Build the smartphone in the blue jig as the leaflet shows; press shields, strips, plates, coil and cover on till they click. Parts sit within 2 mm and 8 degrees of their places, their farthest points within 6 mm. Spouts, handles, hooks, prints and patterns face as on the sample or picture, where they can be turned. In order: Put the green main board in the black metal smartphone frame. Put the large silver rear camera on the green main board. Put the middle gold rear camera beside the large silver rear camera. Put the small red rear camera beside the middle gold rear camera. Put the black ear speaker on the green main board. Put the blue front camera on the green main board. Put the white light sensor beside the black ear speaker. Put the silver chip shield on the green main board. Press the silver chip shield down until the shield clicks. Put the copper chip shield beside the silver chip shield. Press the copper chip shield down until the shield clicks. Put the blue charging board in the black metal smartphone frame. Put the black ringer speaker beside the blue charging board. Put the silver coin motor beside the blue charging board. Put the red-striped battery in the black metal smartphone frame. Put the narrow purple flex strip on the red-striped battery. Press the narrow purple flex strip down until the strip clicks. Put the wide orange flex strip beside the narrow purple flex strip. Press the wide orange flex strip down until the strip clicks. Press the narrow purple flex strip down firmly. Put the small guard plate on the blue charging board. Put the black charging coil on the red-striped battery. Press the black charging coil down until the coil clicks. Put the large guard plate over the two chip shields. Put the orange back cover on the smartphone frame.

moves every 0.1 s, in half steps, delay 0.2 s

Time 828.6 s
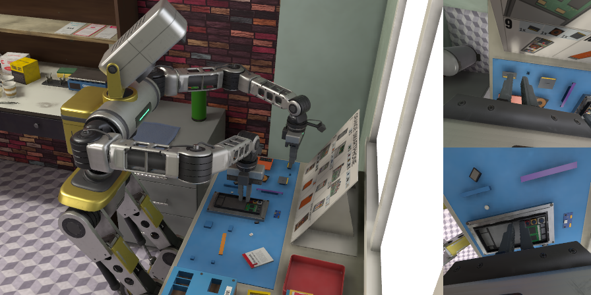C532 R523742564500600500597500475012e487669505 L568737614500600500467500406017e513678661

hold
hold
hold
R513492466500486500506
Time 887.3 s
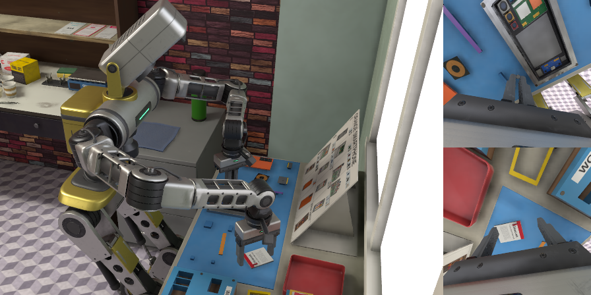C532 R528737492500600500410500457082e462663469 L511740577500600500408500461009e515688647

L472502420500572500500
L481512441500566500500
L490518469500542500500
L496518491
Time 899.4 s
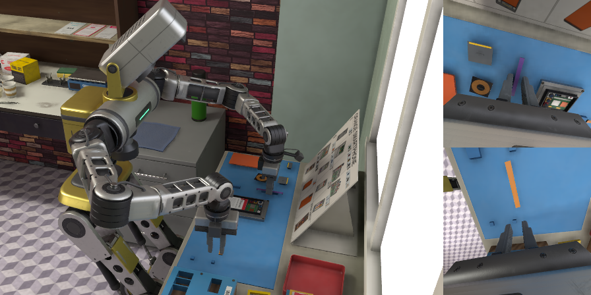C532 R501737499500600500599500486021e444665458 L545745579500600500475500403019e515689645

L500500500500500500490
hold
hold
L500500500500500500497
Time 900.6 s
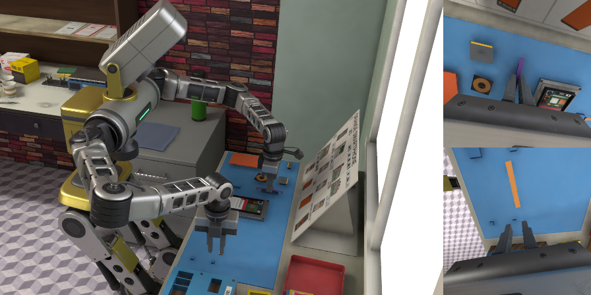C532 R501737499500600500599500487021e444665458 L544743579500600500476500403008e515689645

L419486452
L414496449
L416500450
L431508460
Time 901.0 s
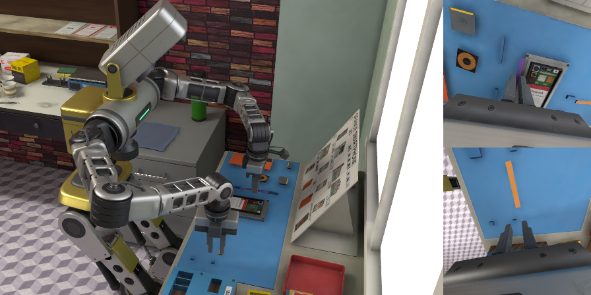C532 R501737499500600500599500487021e444665458 L530739570500600500475500403008e516687642

L450514471
L472518484
L491516495500500500500
L500510500
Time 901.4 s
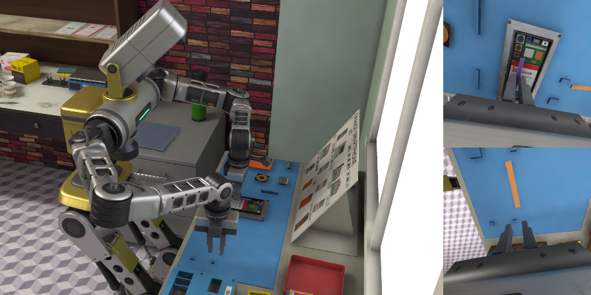C532 R501737499500600500599500487021e444665458 L516741563500600500475500403008e516690635

hold
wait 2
L500502500
L500504500500502500500
L502504501
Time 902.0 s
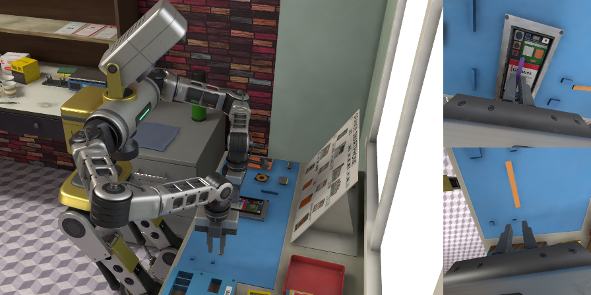C532 R501737499500600500599500487021e444665458 L516742562500600500475500403008e516691635

hold
hold
L500500500
hold
hold
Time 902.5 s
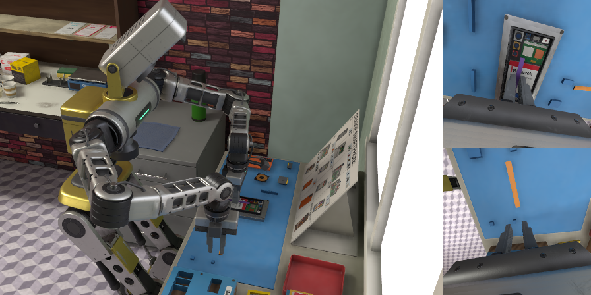C532 R501737499500600500599500487021e444665458 L516743563500600500475500403008e516691635

L500500500500500500503
hold
L500498500
L500494500
L499494495
L496496484
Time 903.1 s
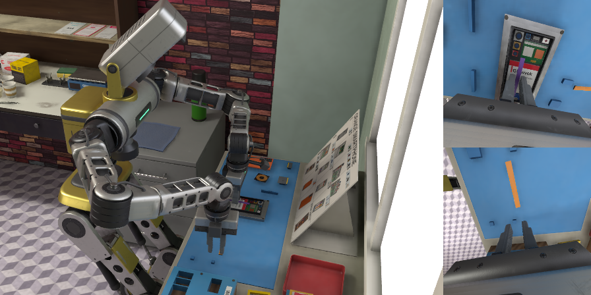C532 R501737499500600500599500487021e444665458 L516743563500600500475500403011e516691635

L496502484
L498510492
L498516499
L500520500
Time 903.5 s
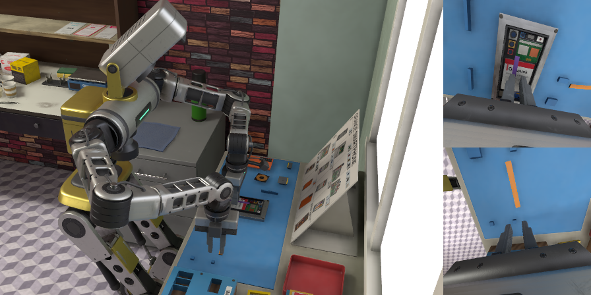C532 R501737499500600500599500487021e444665458 L516742560500600500475500403011e516691632

L499528502
L498538503
L498532503
L500510500
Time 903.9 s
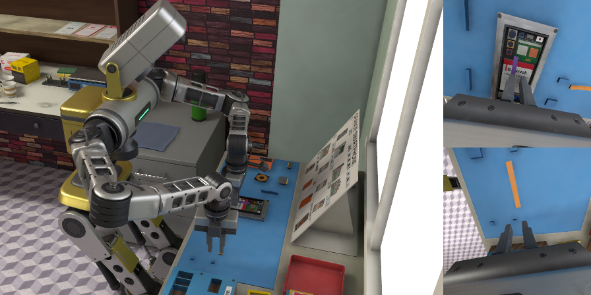C532 R501737499500600500599500487021e444665458 L515743560501600500475500403011e516692632

L500494500e503490499
L500480500
L500476500
hold
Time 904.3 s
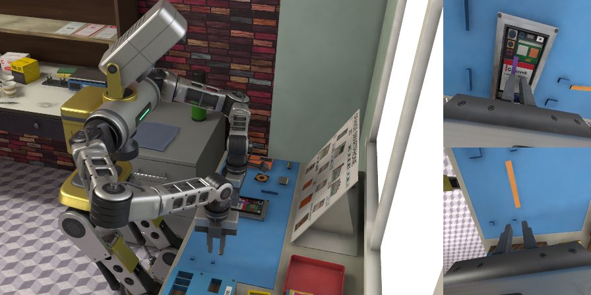C532 R501737499500600500599500487021e444666458 L516743560500600501475501403011e516691632

hold
L500500500
hold
R504496514 L511494513500500500512
R509488540e527488513 L532482537
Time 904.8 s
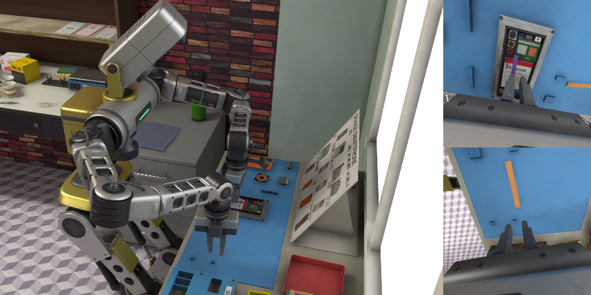C532 R501737499500600500599500487021e444665458 L516740560500600500475500403011e516689632

R515494566e550486526 L555478561
R521516581 L568482578
R518540570 L576488585
R512550544 L578492589
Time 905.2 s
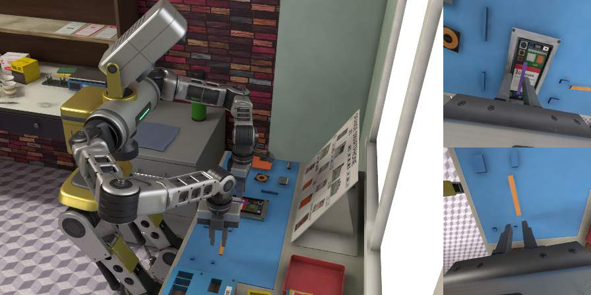C532 R503736507500600500599500487021e449664461 L522737567500600500475500403023e516688639

R505544519 L578494589
R501530505 L578496589
R500518500 L576500589e488486546
R501510498 L576500589e488484541
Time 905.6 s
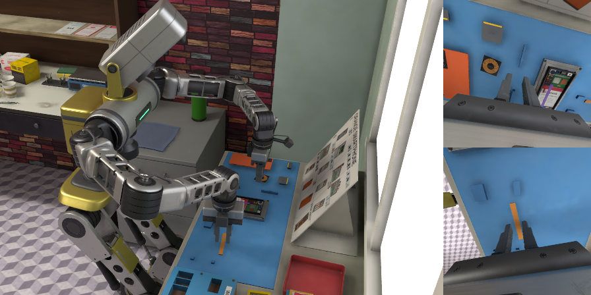C532 R506744517500600500599500487021e459667466 L538735585500600500475500403023e514685654

R500508500 L578502589501498498500
R500506500 L578504589
R500504500 L570506579
L554510563
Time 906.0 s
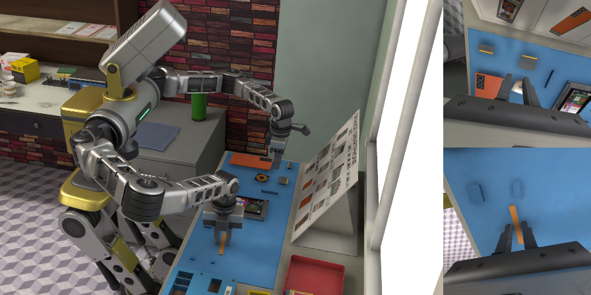C532 R506748517500600500599500487021e460669467 L557735607500600500475500403023e511683663

L534510538500500500500
L516506516
hold
hold
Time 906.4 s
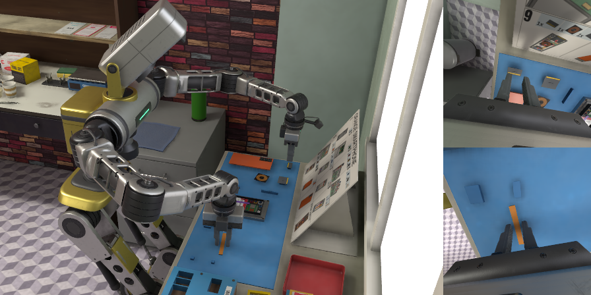C532 R506748517500600500599500487021e460669467 L567737618500600500476500403023e511683664

hold
hold
R500504500500500500489
hold
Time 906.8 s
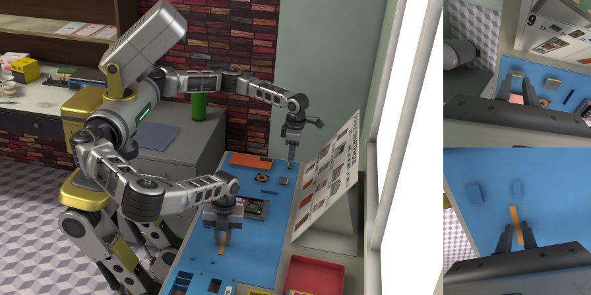C532 R506748517500600500599500487021e460669467 L567737618500600500476500403023e511683664

hold
R498504499500500500497
hold
hold
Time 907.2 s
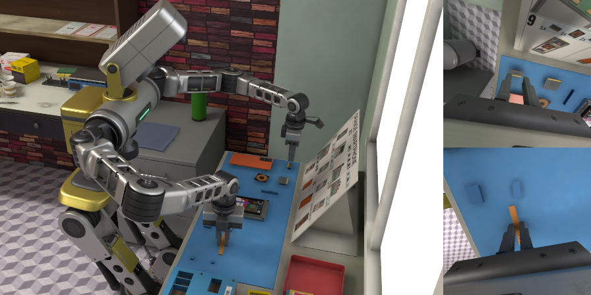C532 R506748517500600500599500487011e460669467 L567737618500600500476500403023e511683664

R498502499
R498490499
R499478502500496500500
R504468516500474500500
R509468533500450500500
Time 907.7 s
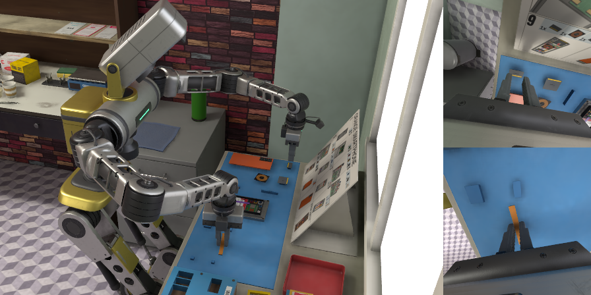C532 R505746517500600500599500487011e459668466 L567737618500600500476500403023e511683664

R511472553500436500500e537482533
R514478568500434500500
R517484574500434500500
R517490574500436500500
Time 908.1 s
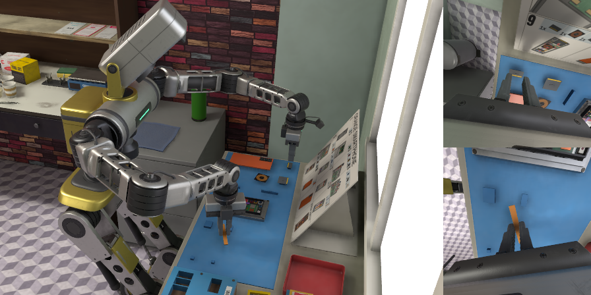C532 R507740525500600500597500524011e466664472 L567737618500600500476500403023e511683664

R516494576500434500500
R516498576500434500500
R518502577500436500500
R517504574500436500500
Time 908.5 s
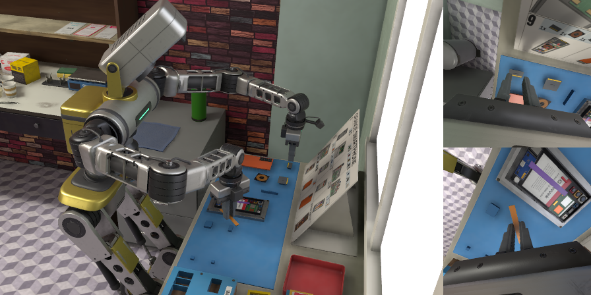C532 R511738539500600500579500562011e473665480 L567737618500600500476500403023e511683664

R514508561500434500500
R509514544501438498500e519506536
R503516523501462498500
R500514507500486500500
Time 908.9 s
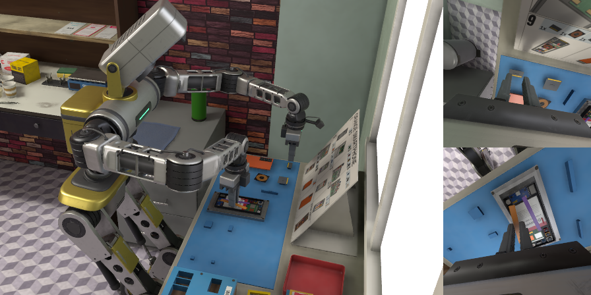C532 R514739555500600500541501591011e482667493 L567737618500600500476500403023e511683664

R500510500
hold
hold
hold
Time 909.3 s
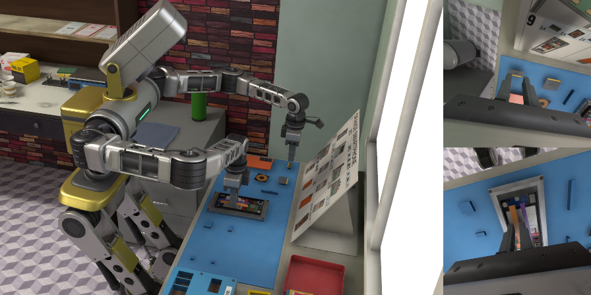C532 R515742558500600500525500597011e483668496 L567737618500600500476500403023e511683664

R501500498
hold
R501504498
R500508500
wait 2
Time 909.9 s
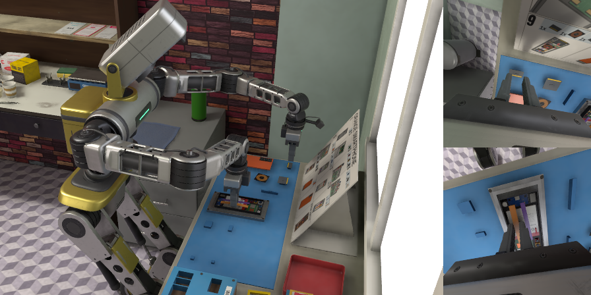C532 R515742557500600500525500597011e483668496 L567737618500600500476500403023e511683664

hold
R500500500500498500503
hold
hold
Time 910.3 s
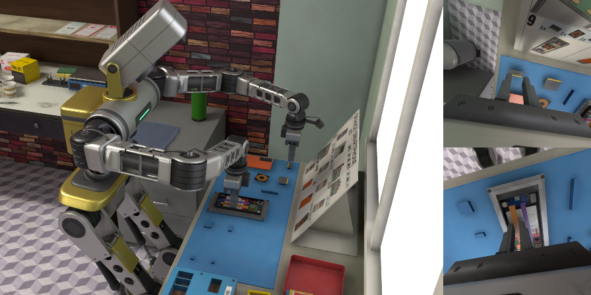C532 R515743557500600500525500597014e483668496 L567737618500600500476500403023e511683664

R500496500500502500500
R501494505
R504496516
R505502519
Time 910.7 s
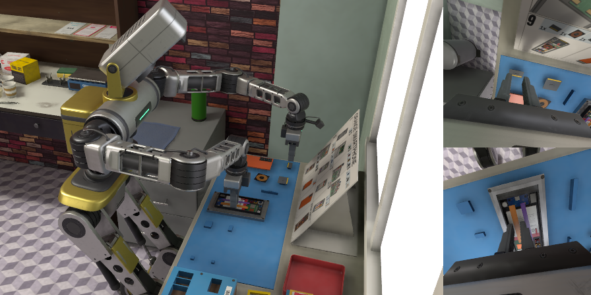C532 R515742558500600500525500597014e483668496 L567737618500600500476500403023e511683664

R502510513
R501516503
R498520499
R498528496
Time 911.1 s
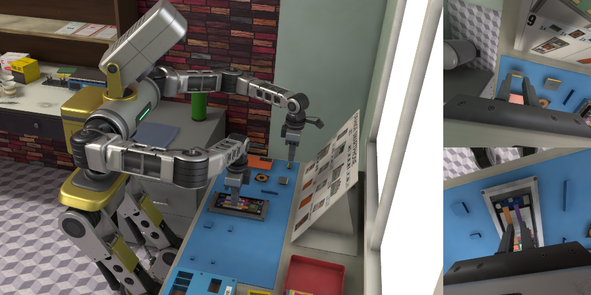C532 R515743561500600500525500597014e484669498 L567737618500600500476500403023e511683664

R498538496
R498530496
R499510497
R498494499
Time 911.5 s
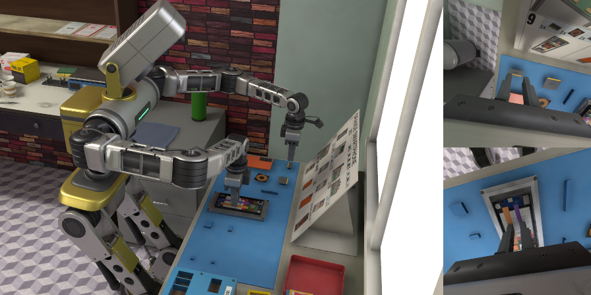C532 R516743561501600500525500597014e484669498 L567736618500600500476500403023e511683664

R500480500
R500476500
hold
hold
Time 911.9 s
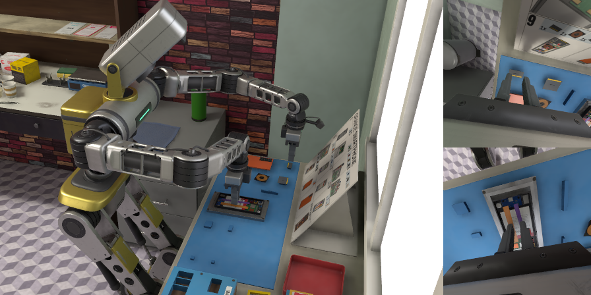C532 R515740561500600500525500597014e484668498 L567737618500600500476500403023e511683664

hold
R493478473 L500520500
R487458442 L500536500
R479458412 L498534499
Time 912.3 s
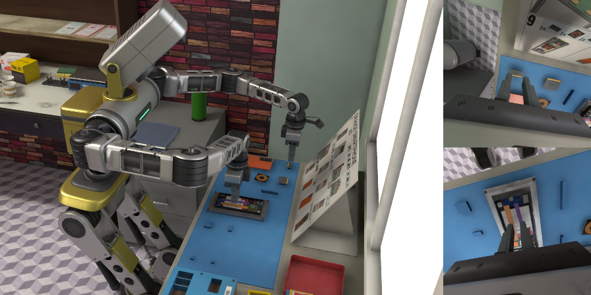C532 R515738559500600500525500597014e483667496 L567738618500600500476500403023e511683664

R474470393 L500522500
R472480385e430484409 L500514500
R473486383e422490414 L500508500
R470494384e415498419 L500506500
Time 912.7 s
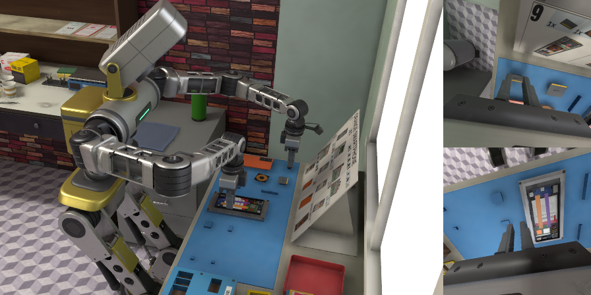C532 R511732540501600500525500597014e475663483 L567743618500600500476500403023e511686663

R471498382e413502430 L500506500
R471502382
R472504385
R476510405
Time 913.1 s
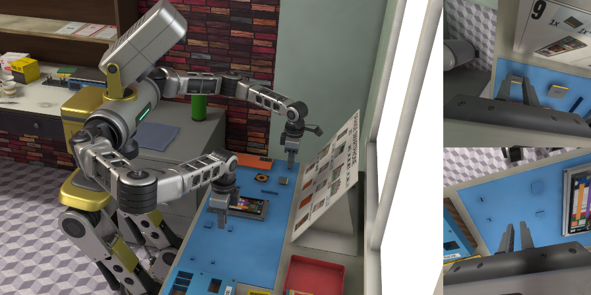C532 R503730512500600500525500597014e452663463 L567745618500600500476500403023e511686663

R483514433
R492510466
R498504487500500500500
hold
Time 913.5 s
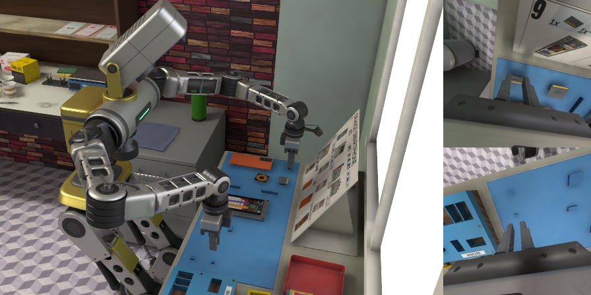C532 R499732497500600500525500597014e441665457 L567745618500600500476500403023e511686663

hold
L500500500500500500488
hold
hold
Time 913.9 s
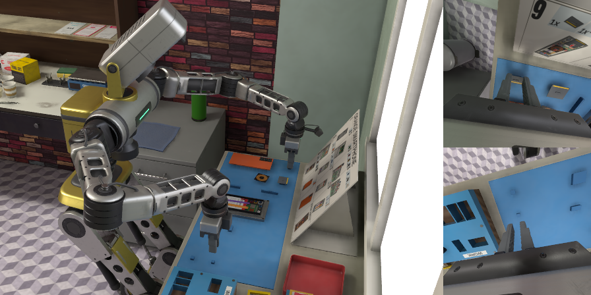C532 R499733497500600500525500597014e440665457 L567745618500600500476500403018e511686663

hold
L500498500
L500492500
L495484497
L474476476
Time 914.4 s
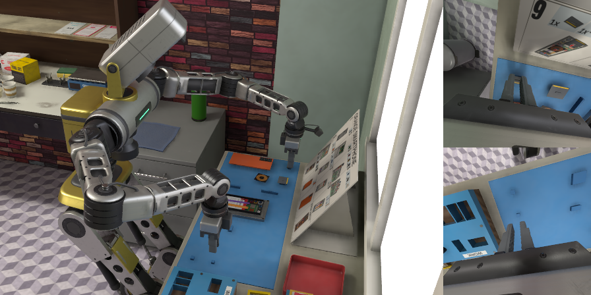C532 R499733497500600500525500597014e440665457 L567744618500600500476500403013e511686663

L449472452
L426478432e501492503
L411486422
L405490416
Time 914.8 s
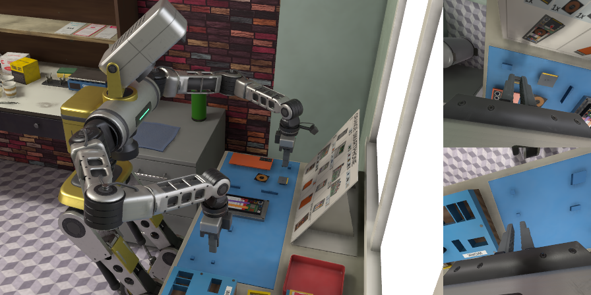C532 R499733497500600500525500597014e440665457 L557739609500600500476500403013e511685665

L405494416
L405496416
L405498416
L405500416e517506443
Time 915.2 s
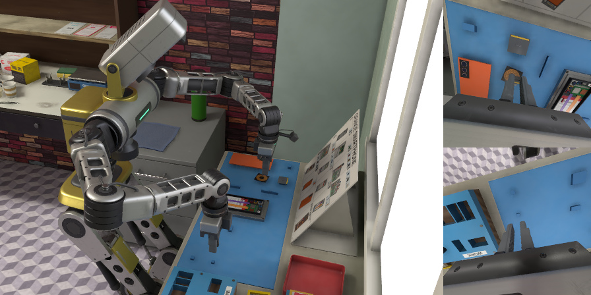C532 R499733497500600500525500597014e440665457 L540737594501600500476500403013e512685662

L405502416
L407502417
L409506418
L424508431
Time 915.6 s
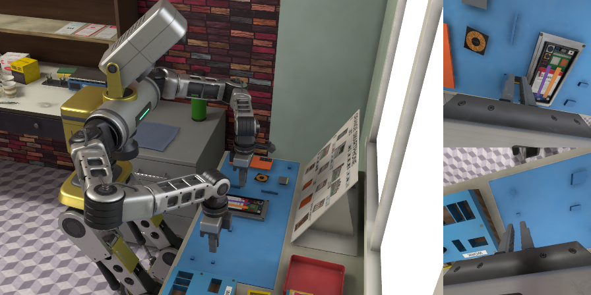C532 R499733497500600500525500597014e440665457 L517737574500600500476500403013e515688646

L445512450
L471514474
L491516492
hold
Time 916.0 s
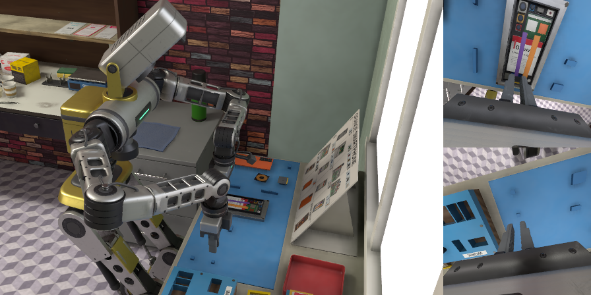C532 R499733497500600500525500597014e440665457 L505740563500600500476500403013e516691634

hold
hold
L500506500500502500500
L500510500
L500508500
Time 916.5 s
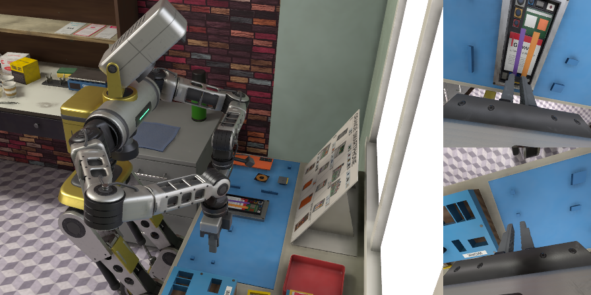C532 R499733497500600500525500597014e440665457 L505741563500600500476500403013e515692634

hold
hold
L500500500500500500503
hold
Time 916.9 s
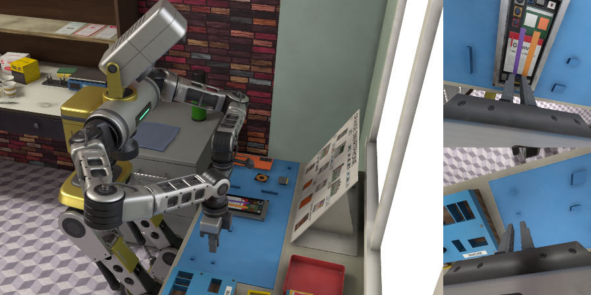C532 R499733497500600500525500597014e440665457 L504742563500600500475500403013e515693634

L500502500
L500504500
L500508500
L499516502
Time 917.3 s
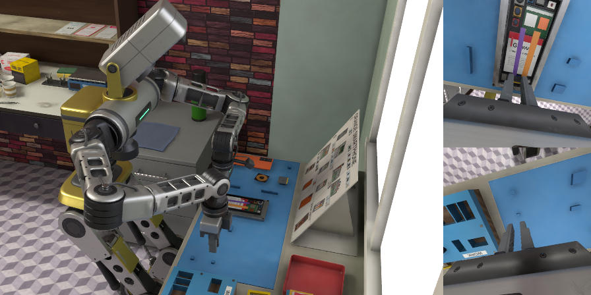C532 R499733497500600500525500597014e440665457 L504743563500600500475500403016e515693634

L499524502
L498534503
L498538503
L499522502
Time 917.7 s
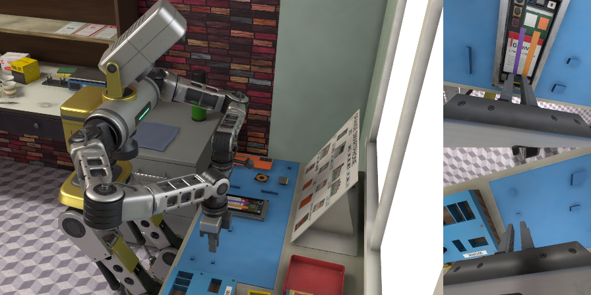C532 R499732497501600500525500597014e440665457 L504743563501600499475500403016e515693635

L500500500
L500488500e504488498
L500478500
L500482500
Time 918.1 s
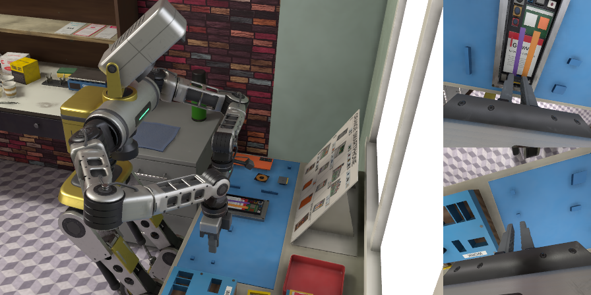C532 R499733497500600500525500597014e440666457 L505743563500600500475500403016e515693634

hold
hold
L516494516500528500538
L531488534500556500500
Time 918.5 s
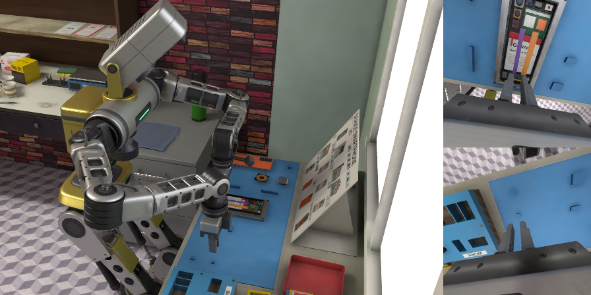C532 R499733497500600500525500597014e440665457 L504740563500600500475500403016e516691634

L545488546500568500500
L551494552500568500500
L553498556500568500500
L553500556500568500500
